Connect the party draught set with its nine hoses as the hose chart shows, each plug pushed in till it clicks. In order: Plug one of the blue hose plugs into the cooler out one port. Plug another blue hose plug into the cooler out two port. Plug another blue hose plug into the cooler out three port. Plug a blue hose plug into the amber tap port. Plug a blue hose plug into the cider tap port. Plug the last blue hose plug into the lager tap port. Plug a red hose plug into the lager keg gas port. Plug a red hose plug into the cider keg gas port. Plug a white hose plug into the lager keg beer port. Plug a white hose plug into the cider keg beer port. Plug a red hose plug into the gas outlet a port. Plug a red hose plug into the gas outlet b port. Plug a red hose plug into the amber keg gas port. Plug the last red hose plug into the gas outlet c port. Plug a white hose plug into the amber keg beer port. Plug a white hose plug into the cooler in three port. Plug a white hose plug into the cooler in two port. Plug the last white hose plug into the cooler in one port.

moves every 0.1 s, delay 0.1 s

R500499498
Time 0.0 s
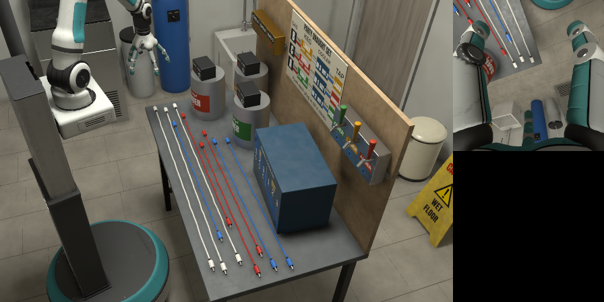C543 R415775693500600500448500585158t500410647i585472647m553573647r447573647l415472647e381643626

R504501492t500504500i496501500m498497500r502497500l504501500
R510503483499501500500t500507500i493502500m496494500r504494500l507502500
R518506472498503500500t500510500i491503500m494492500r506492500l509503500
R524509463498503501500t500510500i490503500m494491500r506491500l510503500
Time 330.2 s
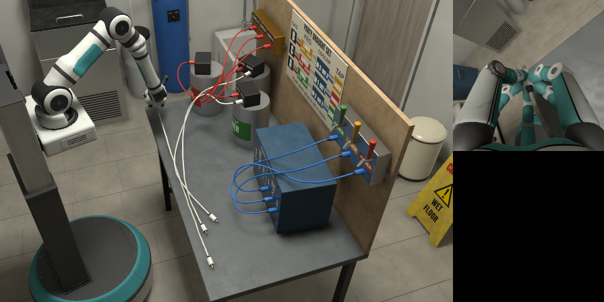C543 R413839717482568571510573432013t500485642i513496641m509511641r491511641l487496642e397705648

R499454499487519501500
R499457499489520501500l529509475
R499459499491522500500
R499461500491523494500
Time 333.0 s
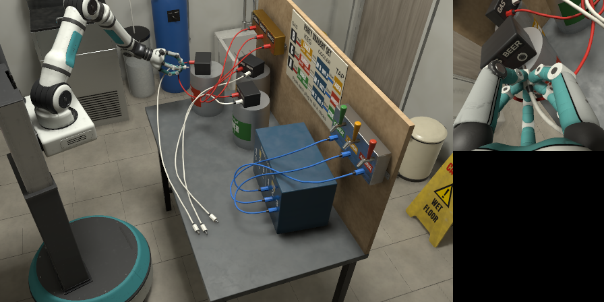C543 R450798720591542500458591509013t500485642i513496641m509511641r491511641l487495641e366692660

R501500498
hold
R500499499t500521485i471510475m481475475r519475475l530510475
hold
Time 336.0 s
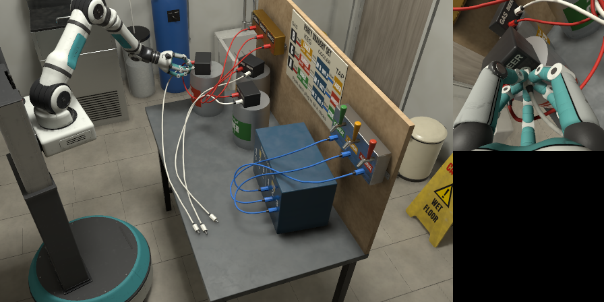C543 R458799720594535500465593515012t500485642i513496641m509511642r491511642l487496642e371698663

hold
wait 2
R504499498
R507499498
R510500498
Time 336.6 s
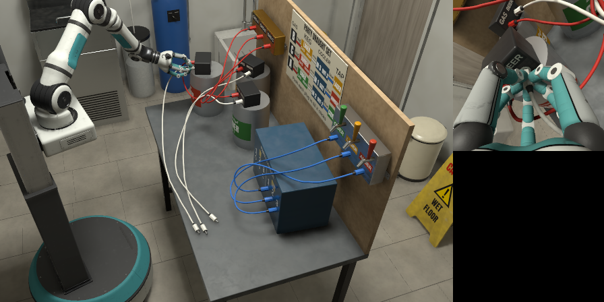C543 R458799720594535500465592515012t500485642i513496641m509511642r491511642l487496642e371698663

R513500498
R511500499
R509500499
R505500499
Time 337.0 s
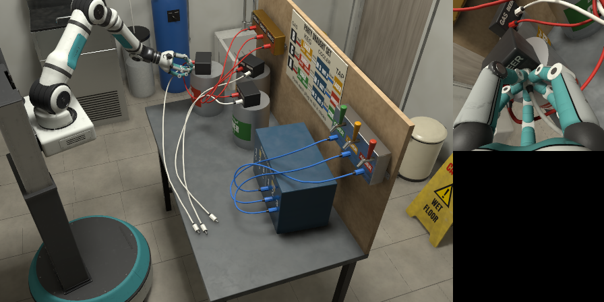C543 R460799720594535500465593515012t500485642i513496641m509511642r491511642l487496642e372698663

R501500499
R502499499
hold
hold
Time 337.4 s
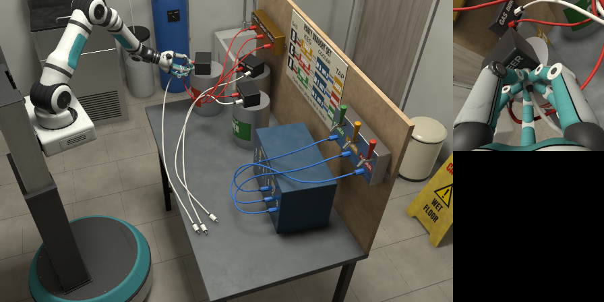C543 R459799720594535500465593515012t500485642i513496641m509511642r491511642l487496642e372698663

hold
hold
hold
hold
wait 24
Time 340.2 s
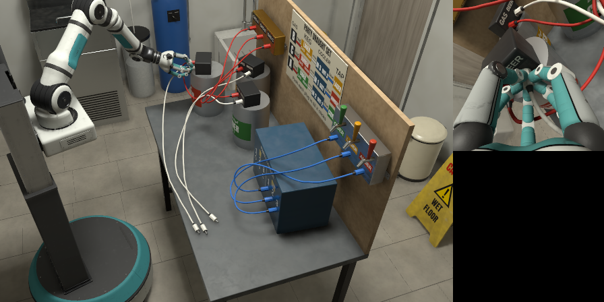C543 R460799720594535500465593515012t500485642i513496641m509511642r491511642l487496642e372698663

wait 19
R501499498
R503499498
R505500498
R507500499
R507500499
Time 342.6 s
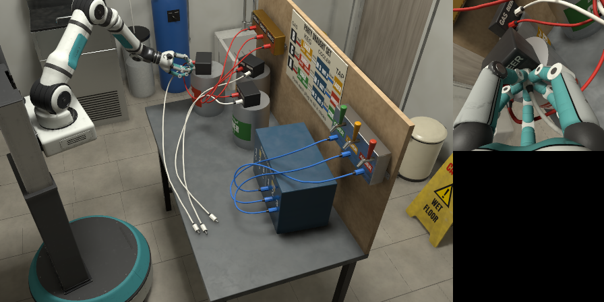C543 R460799720594535500465593515012t500485642i513496641m509511642r491511642l487496642e372698663

hold
R503500499
R501499499
R500499499
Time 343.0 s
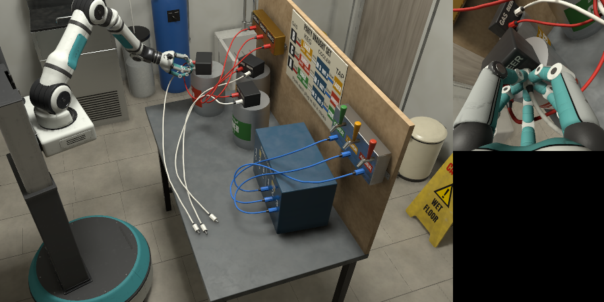C543 R460799720594535500465593515012t500485642i513496641m509511642r491511642l487496642e372698663

hold
hold
hold
hold
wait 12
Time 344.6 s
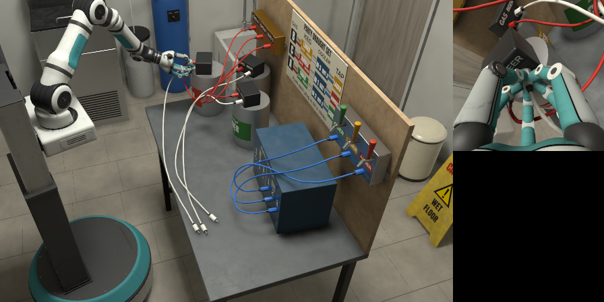C543 R460799720594535500465593515012t500485642i513496641m509510642r491511642l487496642e372698663

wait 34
R498499498
R497499498
hold
hold
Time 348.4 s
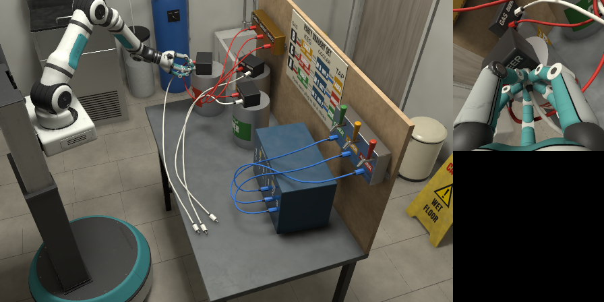C543 R460799720594535500465593516012t500485642i513495641m509510642r491510642l487495642e372698663

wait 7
Rt500520486i472510477m482477476r518476476l529510476
R499500498t500510494i484506489m489487489r511487489l516506488
R497500498t500495502i504499501m502504501r499504501l497499501
R495499499t500487504i514496505m508513505r492513505l486496504
R491499499t500486504i516496505m509514505r491514505l485496504
R488499499i514496504m508512504r491514504l487496504
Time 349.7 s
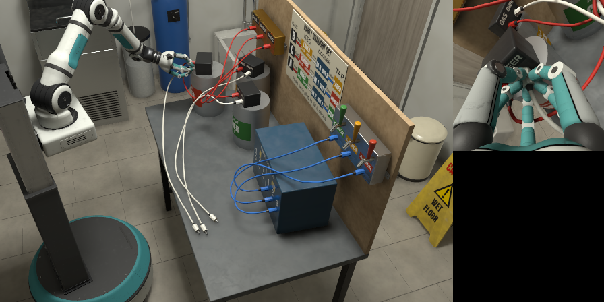C543 R460800720594535500465592516020t500480644i516494643m511514643r489513643l483494643e372698663

R485498499t500496501i506498502m503505502r493511503l494498502
R482495499t500501500i501500500m500501500r495509502l499500500
R479487499t500501500
R478477499499499500500
